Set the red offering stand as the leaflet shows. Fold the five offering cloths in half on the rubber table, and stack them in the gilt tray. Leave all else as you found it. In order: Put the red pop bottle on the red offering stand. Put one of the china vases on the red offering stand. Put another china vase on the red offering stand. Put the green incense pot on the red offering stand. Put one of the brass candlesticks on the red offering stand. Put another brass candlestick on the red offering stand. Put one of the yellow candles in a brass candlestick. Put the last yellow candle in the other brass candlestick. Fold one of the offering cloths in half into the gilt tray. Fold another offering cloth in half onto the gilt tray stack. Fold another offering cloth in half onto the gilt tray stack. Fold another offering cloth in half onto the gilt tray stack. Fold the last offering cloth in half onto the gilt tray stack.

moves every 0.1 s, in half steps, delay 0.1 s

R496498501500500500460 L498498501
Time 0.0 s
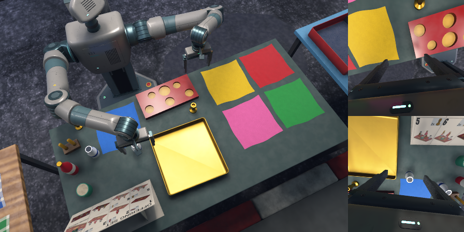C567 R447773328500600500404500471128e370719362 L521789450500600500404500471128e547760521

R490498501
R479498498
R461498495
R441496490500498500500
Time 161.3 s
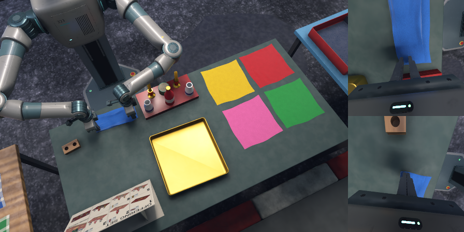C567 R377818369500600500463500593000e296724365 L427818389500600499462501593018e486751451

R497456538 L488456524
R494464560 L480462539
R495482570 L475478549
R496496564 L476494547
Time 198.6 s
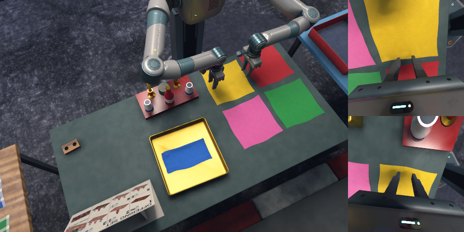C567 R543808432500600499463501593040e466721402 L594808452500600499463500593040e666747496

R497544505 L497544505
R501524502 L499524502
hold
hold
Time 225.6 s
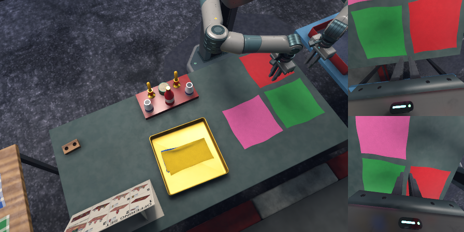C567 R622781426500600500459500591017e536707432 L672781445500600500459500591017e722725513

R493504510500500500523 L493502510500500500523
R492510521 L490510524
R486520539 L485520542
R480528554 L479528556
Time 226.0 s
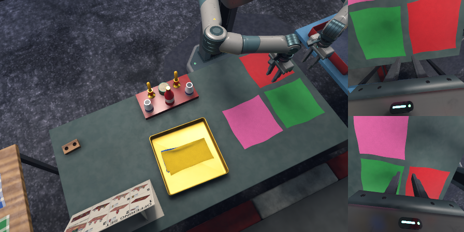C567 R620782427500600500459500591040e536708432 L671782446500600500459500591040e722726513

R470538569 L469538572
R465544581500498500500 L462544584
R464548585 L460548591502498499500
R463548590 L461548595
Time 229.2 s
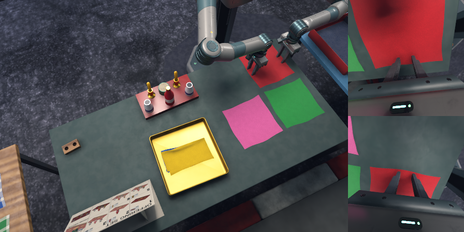C567 R607818461500600500458500591037e531729432 L656818483501600500457500591040e728751527

R500504500500500500493
L499502502500500500493
R500504500500500500493
L499504502500500500493
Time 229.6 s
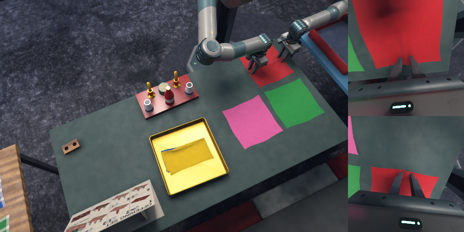C567 R607818461500600500458500591027e531729432 L656818483501600500457500591028e728751527

R499502502500500500493
L499502502501500502493
R499504502500500500494
L501504502500500500494
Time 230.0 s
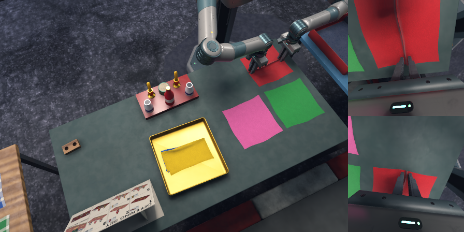C567 R607818461500600500458500591015e531729432 L656818483501600500458500591015e728751527

R498504501500500500497
R498502501 L499504502500500500497
R498502501502500499497
R498504501 L499504502500500500497
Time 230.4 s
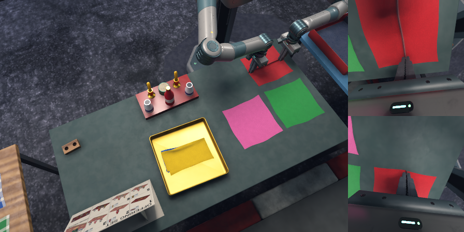C567 R607818461500600500458500591002e531729432 L656818483500600500458500591003e728751527

hold
R499504502500500500504
L501502502500500500504
hold
L499504502
hold
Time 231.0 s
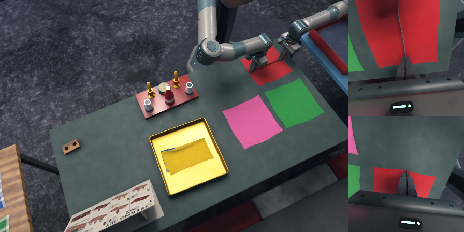C567 R607818461500600500458500591002e531729432 L656818483501600500458500591002e728751527

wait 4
R500496500500502500500 L500496500501502502500
R499486498499504498500 L501486498501504502500
R502472493 L503472495
R502458491 L504458493
R504444491 L504444491
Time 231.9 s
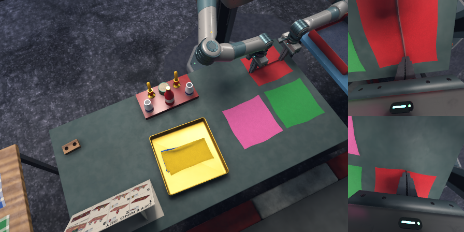C567 R607817461501600500459500591002e530728432 L656817482500600500459499591002e728750527

R505434488 L507436488
R508428483 L508428483
R510426478501500502500 L510426478
R512430469 L513428471
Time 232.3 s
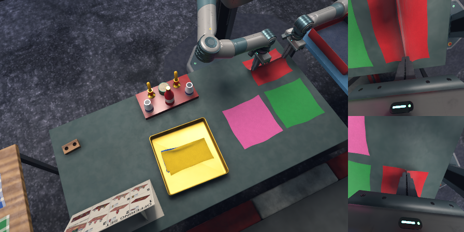C567 R608808459501600500459500591002e529722432 L657808480500600500459500591002e729744525

R517436460e504454501 L518436461
R521446450e511466501 L523446450
R525452443e511468501 L525452443
R526456440e513478501 L526456440
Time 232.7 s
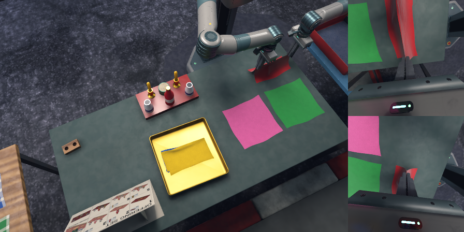C567 R611795452500600500459500591002e530714432 L660795473500600501459499591002e729737523

R526460440 L526460440
R524466447 L526466445
R520478455 L522480454
R512504476 L512504478
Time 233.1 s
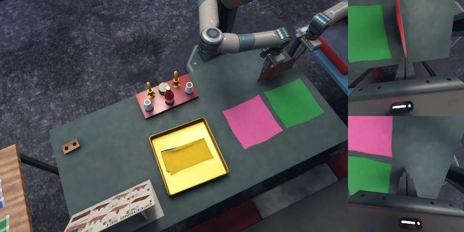C567 R616788441500600501459499591002e532710432 L665788463499600501459499591002e727732519

R501526498 L500526500
R490536522 L490536522
R483532536 L485532535
R479528543 L481526543
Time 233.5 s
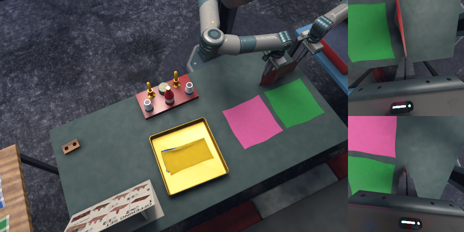C567 R617791439500600500459500591002e533712432 L666791460500600500459500591002e726733519

R480526545 L480526545
R481528543 L481528543
R481530541 L481530543
R481532541 L481532541
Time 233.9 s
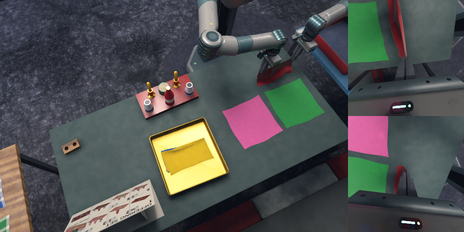C567 R614796446500600500459500591002e531715432 L663796468500600500459500591002e728737522

R481532541 L481532541e505518511
R483532540 L483532540
R483534540e499518498 L483532540
R483534540 L483534540
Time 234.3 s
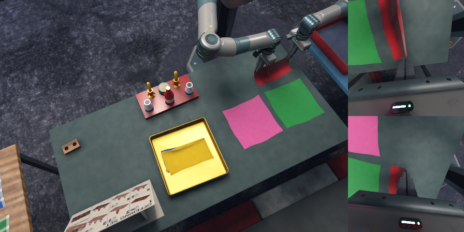C567 R611802453500600500459500591002e530719432 L660802474500600500459500591002e729740523

R484534538 L482534539
R482534539 L482536539
R482536539 L484536538
R482536539 L484536538
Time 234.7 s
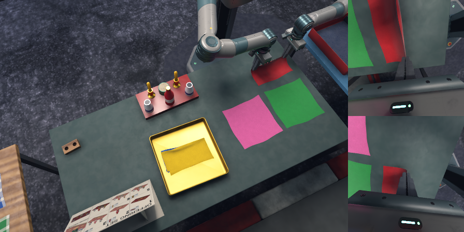C567 R608808459500600500459500591002e530722432 L657808481500600500459500591002e729745525

R485534535 L483534536
R488528531 L486528531
R490522524 L490522524
R492514517 L492514517
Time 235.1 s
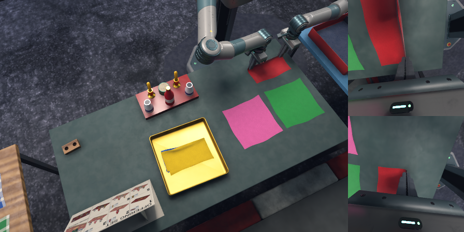C567 R605814465500600500459500591002e530727432 L654814487500600500459500591002e729749527

R495510512 L495510510
R496506507 L496504507
L497502505
hold
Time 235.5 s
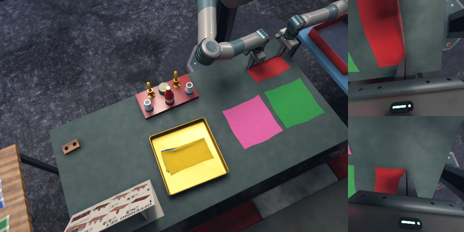C567 R604817468500600500459500591002e530729432 L653817489500600500459500591002e728751528

hold
hold
R501488498 L501488498
R503476495 L503476495
R505456488 L505456490
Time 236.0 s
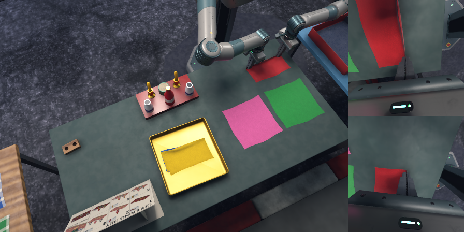C567 R604817468500600500459500591002e530729432 L653816489500600500459500591002e728751528

R506440486e499454498 L506440486
R507422481 L507422481
R510410476 L510410476
R512404469 L512406469
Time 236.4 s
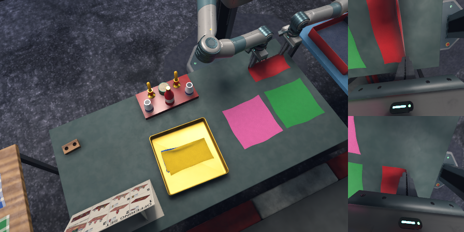C567 R605809466500600500459500591002e529722432 L654809487500600500459500591002e729745526

R516406462 L516406462
R523416450 L523416450
R528430438 L528428438
R534448424e513468502 L535446425
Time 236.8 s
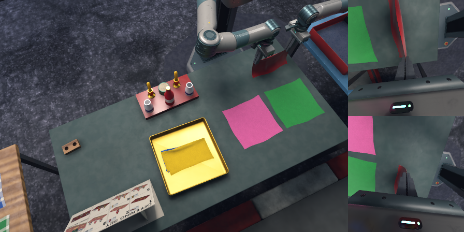C567 R608791458500600500459500591002e528712432 L657791480500600500459500591002e729735523

R536460417 L538460416
R539468412 L539468412
R539470412 L540470409
R538470410 L539470412
